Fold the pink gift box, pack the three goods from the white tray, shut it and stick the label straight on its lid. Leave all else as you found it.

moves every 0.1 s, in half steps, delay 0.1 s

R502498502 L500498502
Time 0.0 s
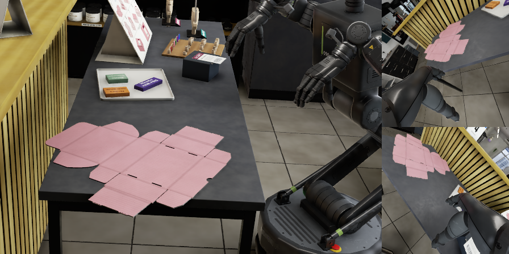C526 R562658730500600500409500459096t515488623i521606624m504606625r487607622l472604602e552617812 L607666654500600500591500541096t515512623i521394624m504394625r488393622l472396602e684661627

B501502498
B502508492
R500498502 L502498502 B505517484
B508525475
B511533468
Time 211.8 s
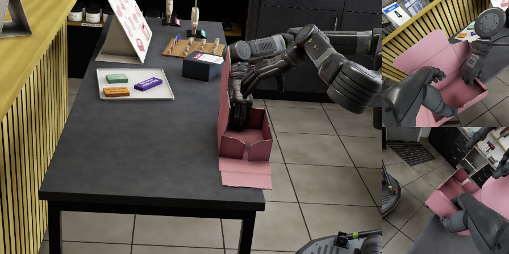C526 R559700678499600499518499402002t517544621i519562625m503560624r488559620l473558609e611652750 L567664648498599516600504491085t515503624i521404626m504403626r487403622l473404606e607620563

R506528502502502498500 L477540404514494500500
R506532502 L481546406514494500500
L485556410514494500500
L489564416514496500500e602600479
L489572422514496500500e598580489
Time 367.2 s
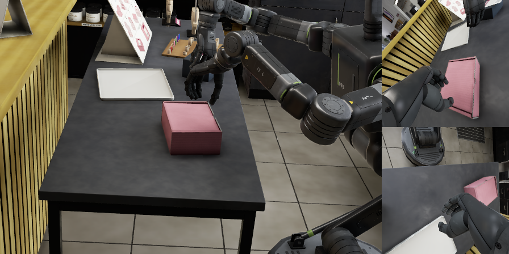C526 R521674737448581527548554430028t515526624i522569625m504570625r488570622l473572609e579646788 L525665639496600501572503431036t515479624i521428626m504428625r487427622l472425609e595644568

R569510591526476512500 L472506462498540498500
R569510593526476512500 L474510464498538498500
R567510593526478512500 L474514464498538498500
R565510593526478512500 L474516466498538498500
R563514591524478512500 L476516466498538498500
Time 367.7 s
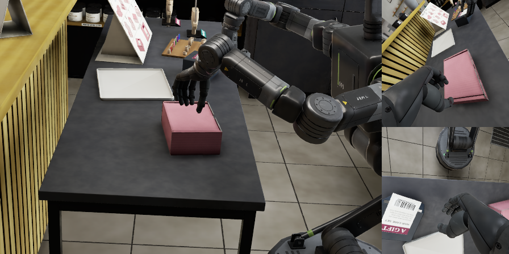C526 R538677761433567532552573456030t515524625i521569625m504570625r488570622l473572609e603645805 L518668630499600500544501410036t515479624i521428626m504428625r487427622l472425609e592646573

R561514589524478512500 L476516468498536500500
R557514583522480510500 L478516470498534500500
R547510568518482508500e600480509 L484514476498528500500
R526506538510490504500 L492506486
hold
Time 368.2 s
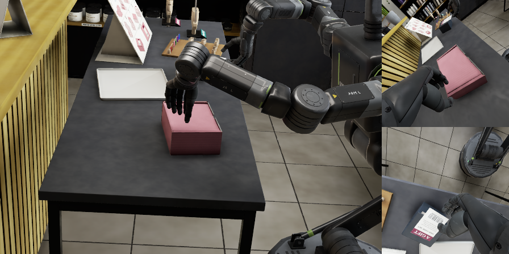C526 R550680782422555530551584479030t515524625i521569625m504570625r488570622l473572609e634638812 L513672623500600500517500402036t515479624i521428626m504428625r487427622l472425609e586644582

hold
L502500498500500500500
hold
hold
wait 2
L504498498
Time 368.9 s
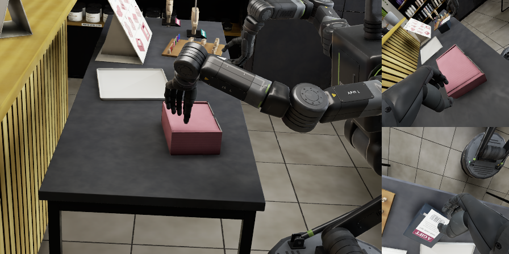C526 R551680782422555530551584480030t515524625i521569625m504570625r488570622l473572609e636638813 L512672623500600499517499401036t515479624i521428626m504428625r487427622l472425609e585644583

hold
hold
hold
R494510500
R488522502502498502500
R484522502
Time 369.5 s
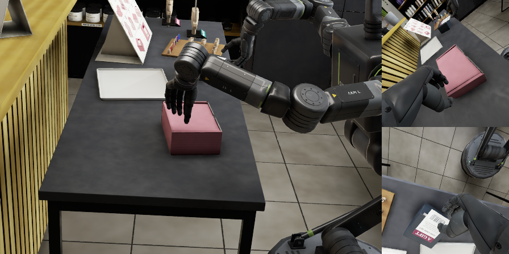C526 R550682783422555530551584480030t515524625i521569625m504570625r488570622l473572609e636638813 L513672623500600499517499401036t515479624i521428626m504428625r487427622l472425609e585644583

R484512504
R482504506 L502496498
R484500506
R490498502
hold
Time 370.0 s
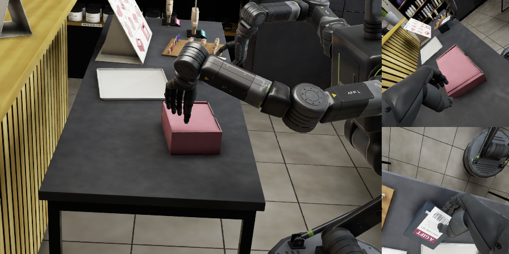C526 R545685784421554530551584481030t515524625i521569625m504570625r488570622l473572609e632639812 L512672622500600499517499401036t515479624i521428626m504428625r487427622l472425609e585644583

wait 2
Rt500506500i500495500m500496500r500495500l500495500
R502494498
Ri500495500m500496500r500495500l500495500
R502494498t500505500i500495500m500496500r500495500l500495500
R502494500t500504500i500495500m500496500r500495500l500495500
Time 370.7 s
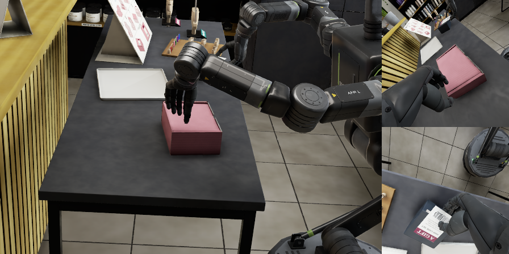C526 R545684784421554530550584481021t515530625i521565625m504566625r488565622l472567609e632639812 L512672622500600499517499401036t515479624i521428626m504428625r487427622l472425609e585644583

Rt500505500i500495500m500496500r500495500l500495500
R502494500t500505500i500494500m500496500r500495500l500495500
Rt500505500i500494500m500496500r500495500l500495500
R502494498t500505500i500494500m500496500r500495500l500495500
Rt500505500i500494500m500495501r500495500l500495500
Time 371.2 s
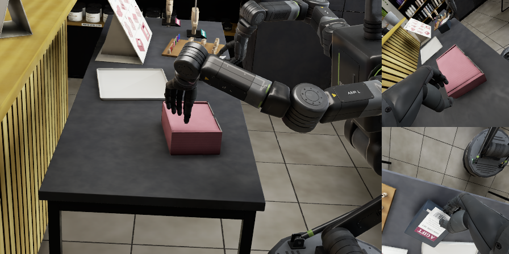C526 R545683784421554530550584481007t515536625i521557626m504560625r488558622l472560609e632639812 L512672622500600499517499401036t515479624i521428626m504428625r487427622l472425609e585644583

R502494498t500505500m500495501r500495500l500495500
Rm500495500
Rt500503499i500496499m500499499r500496500l500496500
Rt500511496i499492497m500498498r500495500l500495500
Rt501518492i499488495m500497497
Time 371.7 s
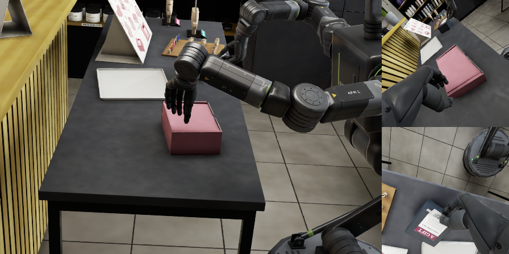C526 R545683784421554530550584481000t515540625i521553626m504554626r488551622l472553609e632639812 L513672622500600499517499401036t515479624i521428626m504428625r487427622l472425609e585644583

Rt502523490i498486494m501496498
R502496498
R502490498i499485494m501496498
R500476498t503520492m500495498
R498464498
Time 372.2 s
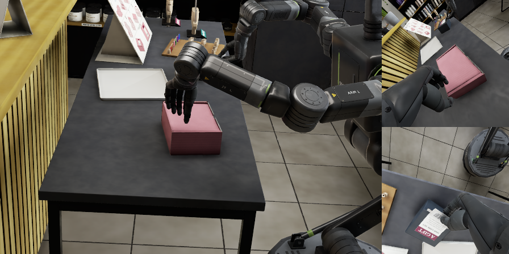C526 R544683784421554530550584481000t515543624i520553626m505554625r488547622l472549609e632639812 L512672623500600499517499401036t515479624i521428626m504428625r487427622l472425609e585644583

R498458502
R500450500
R500444500
R500436498
R502428498
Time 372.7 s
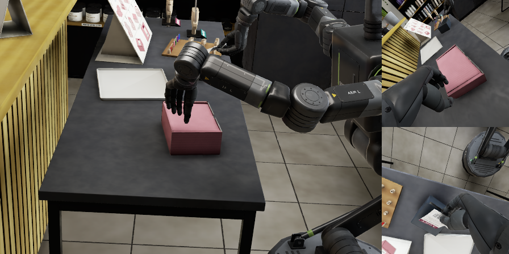C526 R544672784421554530551584481000t516542624i524551626m504554625r488547622l472549609e630639812 L513672623500600499517499401036t515479624i521428626m504428625r487427622l472425609e585644583

R506422496
R510418496
R510432496m500494496
R506464498
hold
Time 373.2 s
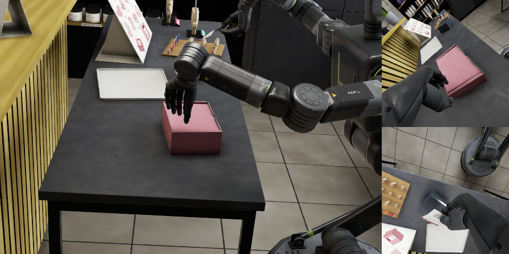C526 R545654784421554530551584481000t516542624i524551626m504554625r488547622l472549609e623640811 L512672622500600499517499401036t515479624i521428626m504428625r487427622l472425609e585644583

hold
R502498498
hold
hold
hold
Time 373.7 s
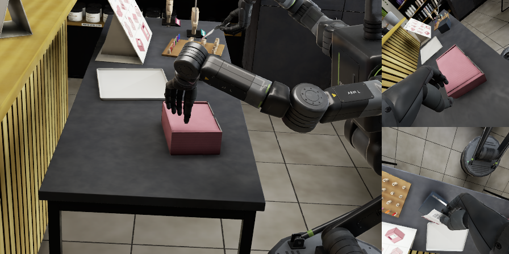C526 R545653784421554530551584481000t516542624i524551626m504554624r488547622l472549609e622640811 L512672623500600499517499401036t515479624i521428626m504428625r487427622l472425609e585644583

R500496496
hold
hold
hold
R498500464 L498498522
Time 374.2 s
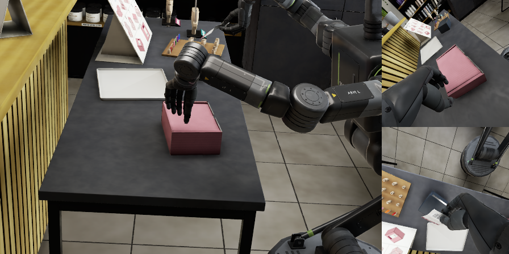C526 R545653784421554530550584481000t516542624i524551626m504554624r488547622l472549609e622640811 L512672622500600499517499401036t515479624i521428626m504428625r487427622l472425609e585644583

R491502428500496500500 L496500542
R485506404500492500500t503520492i496485494m501493497 L496500538
R483504400500488500500
R485502396502486500500e416500467 L502496498500500500500
R485502392502484500500 L504496496
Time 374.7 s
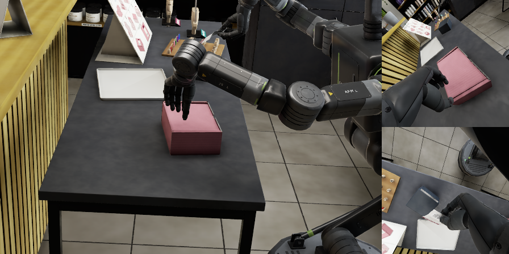C526 R542654767420554526552584483000t516542625i523551626m504554624r488547622l472549609e608641807 L511672629500600499517499401036t515479624i521428626m504428625r487427622l472425609e584644586

R485502394502486500500e418492457
R485506394500486500500e424482453 Le500492498
R483504396500484500500e434466451
R485504394500484500500e440456449 L502496498500500500500
R485504394502484500500e439458443
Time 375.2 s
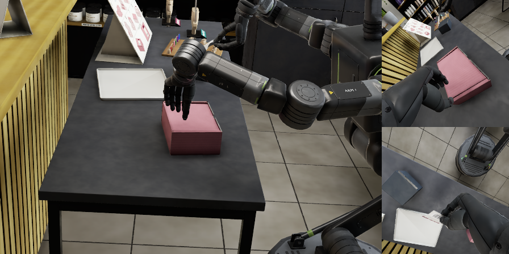C526 R537656740418554517553584491000t516541625i522550626m504553624r488547622l472549609e588637795 L511672628500600499517499401036t515479624i521428626m504428625r487427622l472425609e584643586

R485504394502486500500e439462435
R483506394500486500500e443466431 L504498500
R485506394500484500500e445474424
R485506396500484500500e447486420
R485510396502484500500e451490420
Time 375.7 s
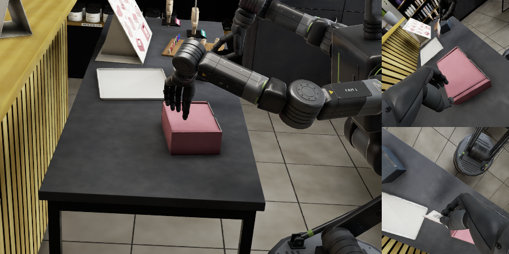C526 R533657712416554506554584499000t516541625i522550626m504553624r488547622l472549609e573627778 L512672629500600499517499401036t515479624i521428626m504428625r487427622l472425609e584643586

R485510396500484502500e455496414
R485512396500484502500e461498416
R485512396500486500500
R485512398502486500500
R487516400502484500500
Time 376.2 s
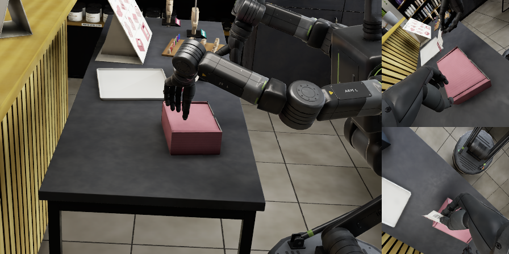C526 R528661685416554496554584507000t516541625i522550626m504553624r488547622l472549609e562626756 L511672628500600499517499401036t515479624i521428626m504428625r487427622l472425609e584643586

R485518402500484500500
R487518410500486500500
R489514424500488502500
R494508454
R500502484
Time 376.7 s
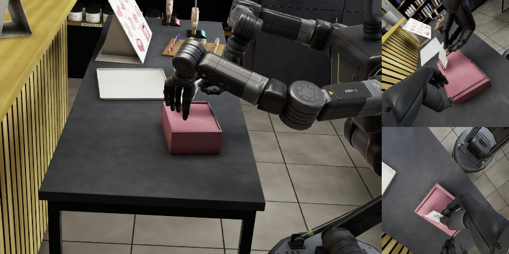C526 R525665660417554487553584515000t516541625i522550626m504553624r488547622l472549609e558628735 L511672628500600499517499401036t515479624i521428626m504428625r487427622l472425609e584643586

hold
hold
hold
Rt504521491i497487494
hold
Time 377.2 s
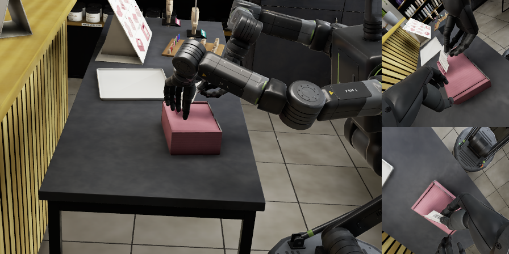C526 R525666658417554486552584515000t516541625i522550626m504553624r488547622l472549609e557628733 L512672628500600499517499401036t515479624i521428626m504428625r487427622l472425609e584643586

R502498504 L500498502
Rt506520491i501487494m500493496 L500498504
R500498504
hold
Rt503519492i498485494
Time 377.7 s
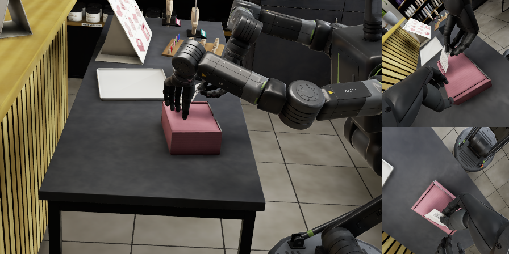C526 R524666659417554486552584515000t516542624i522552626m504553624r488547622l472549609e557628733 L511672629500600499517499401036t515479624i521428626m504428625r487427622l472425609e584643586

hold
R500506502496500498500 L502498512
R496522502486504498500 L498500536
R498536502484504498500 L495502556
R504540504 L493504562
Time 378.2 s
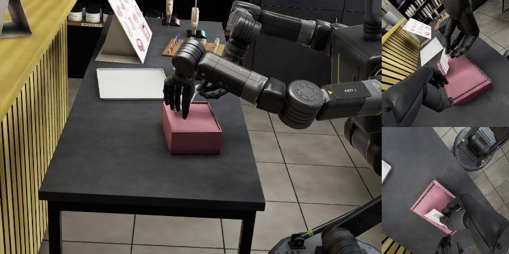C526 R524668659417554484553584512000t517542624i523552626m504553624r488547622l472549609e557630735 L511672631500600499517499401036t515479624i521428626m504428625r487427622l472425609e583643588

R512538504e498518506 L493504558
R516536502e498516502 L495504556
R514530502e500512504 L496508550
R510528502 L498512546
R508520502 L498516542
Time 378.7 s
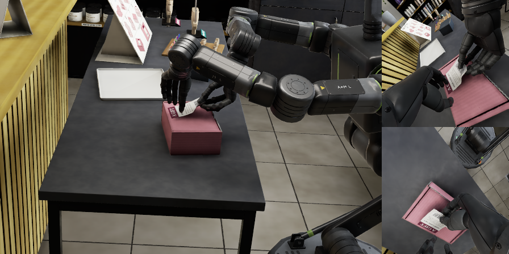C526 R526678659417554483553584508000t517542624i523552626m504553624r488547622l472549609e557635737 L509674646501600499517499401036t515479624i521428626m504428625r487427622l472425609e580643597

L498520542
L498520536
L500520528
L502522514
L504524506
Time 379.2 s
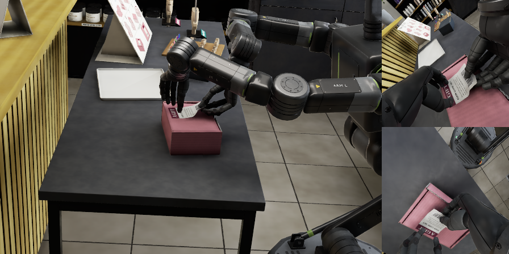C526 R527681659417554483553584508000t517542624i523552626m504553624r488547622l472549609e557636738 L507679656500600499517499401036t515479624i521428626m504428625r487427622l472425609e578645603

Rt502520492i497484493 L504524500
L504524498
L504526498
Ri498486494
hold
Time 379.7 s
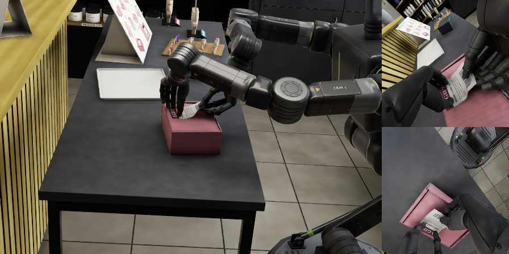C526 R527681659417554483553584508000t516542624i521551626m504553624r488547622l472549609e557636738 L508683657499600500517500401036t515479624i521429625m504428625r487427622l472425609e578648603

Li501499500m500499501
Li501498500
Rt503515494i501490496m501495497 L502524496
Rt501505498i501497499m500498499
R500494498t500499500i500501500m500501500r500501500l500501500 Lt500498501i500498501
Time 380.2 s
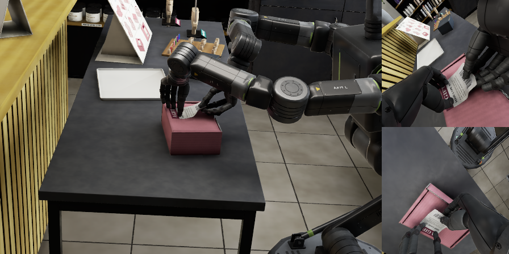C526 R527681660417554483553584508000t515542624i519552626m504553624r488547622l472549609e557637738 L508683657499600500517500401036t515480624i521429625m504428625r487427622l472425609e578648604

Rt500499500i499501500m500501500r500502500l500502500 Lt500497500i500500501m500499501
R502494500t500498500i499502500m500502500r500503500l500503500 Lt501493499i500502500m500501500
R502494500t500498500i499503500m500502500r500503500l500503500 Lt501491498i500504499
R502492500t500494500i499508500m500506500r500507500l500507500 Lt500493499i500502500
R502492500t500490500i500513499m500511501r500513500l499515500 Lt500494500
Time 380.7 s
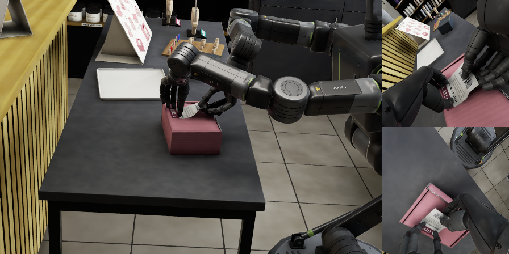C526 R527680659417554483553584508001t515539624i519554626m504556624r488550622l473552609e557636738 L508683657500600500517500401036t515479624i521429625m504429625r487427622l472425609e578648604

R504492500i501514499m500511501r500511500l500513500
R506494500i502511498m500509501r500509500 Lt500497500
R506496500i502502500m500508500r500505500l500503500 Lt500498500i499501500m500499501
Ri502497501 Lt500499500
Ri501495501m500506500l500501500 Li499500500
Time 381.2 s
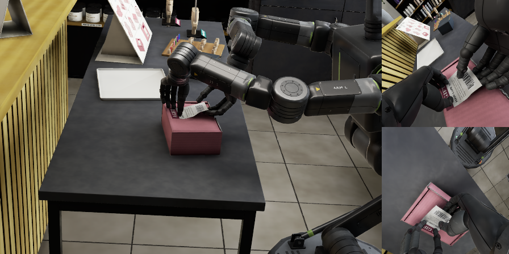C526 R526679659417553483553584508023t515530624i520569624m504566625r488563622l472566609e557636738 L508683657500600500517500401033t515477624i522429625m504429625r487427622l472425609e578648604

R506500500 Lt500499500
Lt500500501
hold
R502500502 Lt500501500
R506500504m501503501
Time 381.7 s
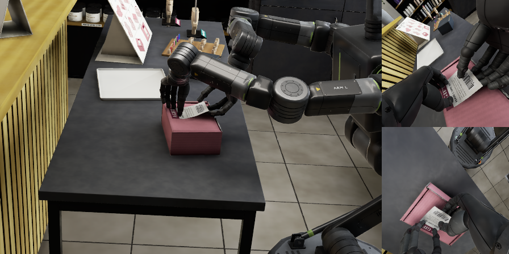C526 R527679659417554483553584508022t515529624i521564625m504568625r488565622l473567609e557636737 L508683657500600500517500401033t515476624i521428625m504429625r487427622l472425609e578648604

R512498504
R512498504
R512498504
R512498504m500502501
R512496504
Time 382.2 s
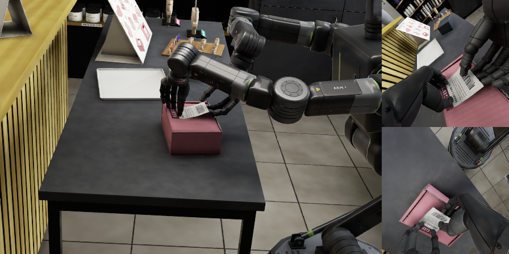C526 R529678659417554483553584508022t515529624i521564625m504568625r488565622l473567609e557635738 L508683657499600500517500401033t515477624i521429625m504430625r487427622l472425609e578648604

R512494504
R512494502m500499500
R512494502m500496500
R510494502m500495499
R510494502
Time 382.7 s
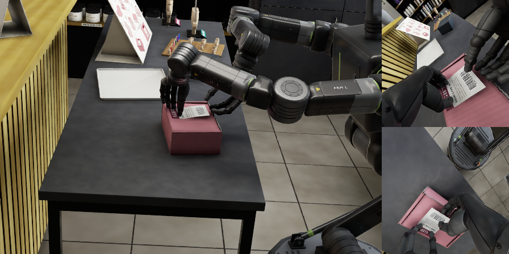C526 R532677660417554483553584508022t515529624i521564625m504569626r488565622l473567609e557635738 L508683657500600500517500401033t515477624i521429625m504430625r487427622l472425609e578648604

R508496500m500498500
hold
R502498500
hold
hold
hold
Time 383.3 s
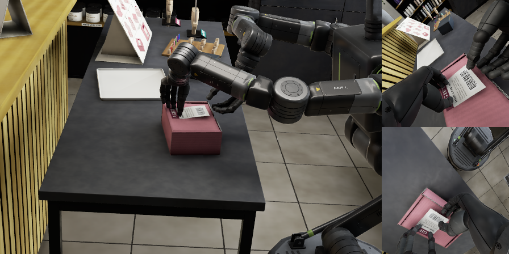C526 R534677661417554483553584508020t515529624i521564625m504565626r488565622l473567609e557634739 L508683657500600500517500401033t515477624i521429625m504430625r487427622l472425609e578648604

hold
hold
R498500498
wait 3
R524488524 L502508496
R546476548 L504492496
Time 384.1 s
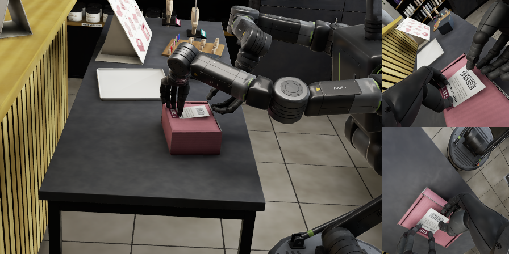C526 R533677660417554483553584508020t515529624i521564625m504565626r488565622l473567609e557634738 L508683657500600500517500401033t515477624i521429625m504430625r487427622l472425609e578648604

R559468561500502498500 L520486500
R561468559500502498500 L540484506t500501500i500499500m500499500e510504456
R561468557 L550490506
R557472555e516480546 L544498504
R536482536 L526510504
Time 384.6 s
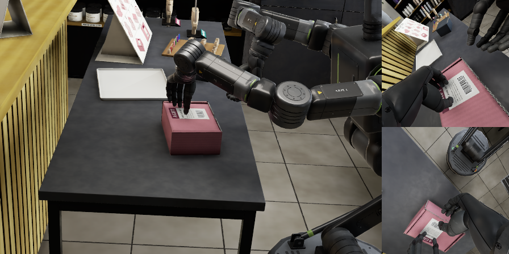C526 R546670674418554483554584507020t515529624i521564625m504565626r488565622l473567609e559631750 L514681657500600499517499401035t515478624i521428625m504428625r487427622l472425609e580649596

R514494514 L510520502
L502528500
L500524498
L502524498
R500500500 L502520498t500500501
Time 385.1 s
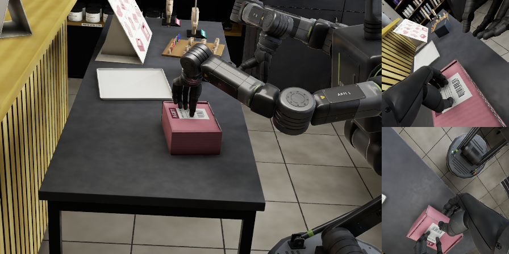C526 R551668679418554483554584507020t515529624i521564625m504565626r488565622l473567609e561629754 L517683658499600500517500401035t515479624i521428625m504429624r487427622l472425609e581651594

L502508498m500498501
L504494498
L520490500i501499501m500498502
L538488504
L548492508m500501500
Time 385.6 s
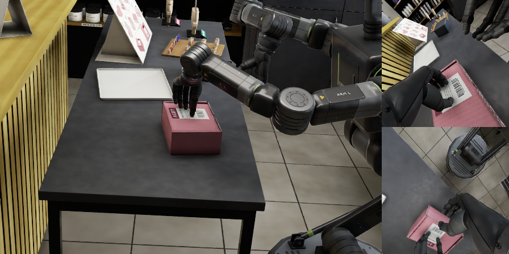C526 R550669679418555484554584507020t515529624i521564625m504565626r488565622l473567609e561629754 L518683658500600499517499401036t515479625i521427625m504427625r487427622l472425609e582651593

L544498508i500501500m500501499
L528508504
L512518502
L504524500
L504524500
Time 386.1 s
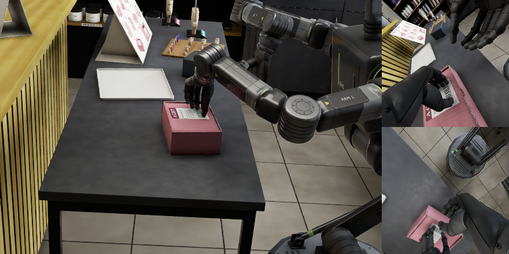C526 R551668679418555484554584507020t515529624i521564625m504565626r488565622l473567609e561629754 L526683660500600499517499401036t515479625i521428626m504428625r487427622l472425609e584654587

L504526498
L502526498t501499500i500499500
hold
Li500498500
Lm500499501
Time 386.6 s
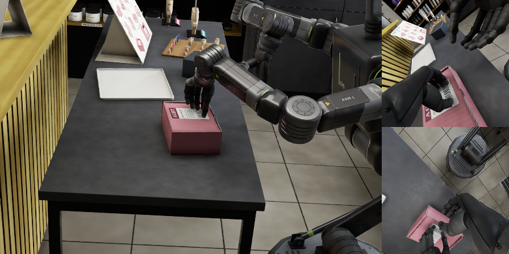C526 R551668679418555484554584507020t515529624i521564625m504565626r488565622l473567609e561629754 L526684660499600500517500401036t514479624i521429625m504428625r487427622l472425609e584654588

Rt500494500i500505500m500505500r500506500l500506500 L502512498t502505500i500492500m500492501r500494500l500494500e500498496
Rt500489500i500511500m500511500r500511500l500511500 L502488498t502511500i500486500m500486501r500490500l501493500
Rt500484500i500516500m500516500r500512500l501513500 L504466480t502513500i500484500m500485501l501493500
Rt500487500i500513500m500513500r500512500l500513500 L508450450t500508500i500490500m500487501l500495500
Ri500508500r500508500 L511452424t499501500i499500500m500499500
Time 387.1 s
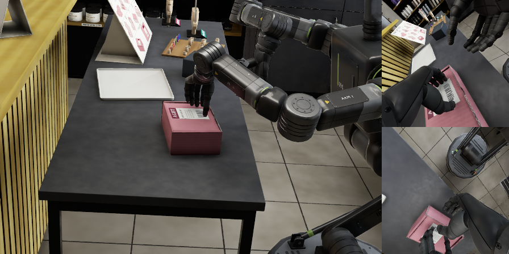C526 R550669679418555484554584507045t515517625i521577625m504578626r488576622l473579609e561630754 L526680657500600499517499401060t516489624i521414625m504415626r487418622l473418609e584652587

L513456414i500504500m500504500
Rr500502500 L511458414
L509458416
L509460418e524478462
L509458416e526476464
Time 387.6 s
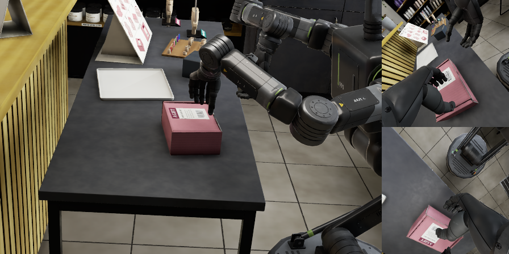C526 R551668679418555483554584507056t515512625i521582625m504582626r488582622l473585609e561629754 L529669636500600499517500401057t515489624i521417625m504417626r487418622l473416609e590648575

L511458414e524478468
L511458416e522480472
L509468434
L504482466
hold
